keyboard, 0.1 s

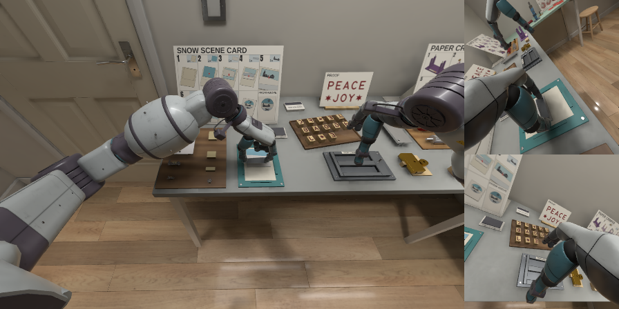R 362 400 379, 0 100 0, 29 0 96, 119, tips 21 -14 152, 30 130 154, 6 130 155. L 81 504 399, -1 100 -1, -100 -1 -2, 35, tips 21 -20 154, 22 -96 155, 9 -54 87. Base. Head 17 51. Camera 556, 0 77 64, 100 0 0

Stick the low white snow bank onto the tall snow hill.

L> d3 f5 x3
